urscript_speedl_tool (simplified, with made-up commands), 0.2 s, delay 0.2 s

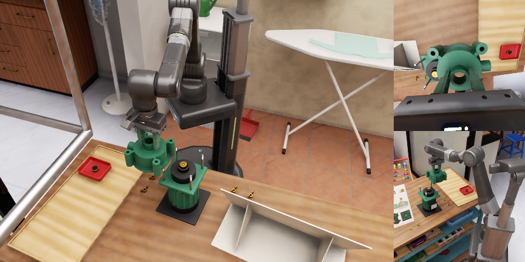R -138 719 726, 0 100 0, -92 0 39, 40. Base. Camera 1037, 1 67 74, 100 -2 0

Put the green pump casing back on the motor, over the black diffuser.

speedl(in_tool([-0.081, -0.172, 0.003, 0.00, 0.00, 0.00]), a=5)
rq_move(186)
set_base([0.000, 0.000, 0.00])
